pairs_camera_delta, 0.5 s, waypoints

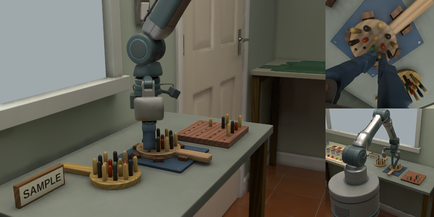R -35 93 1026, 2 97 23, 6 23 -97, 8. Base. Camera 1200, -2 -97 -25

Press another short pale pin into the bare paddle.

position x=+0 y=+5 z=+1 rotation rx=-0.1 ry=-0.1 rz=+0.1 grip=+10 | base forward=+0 left=+0 turn_left=+0.0
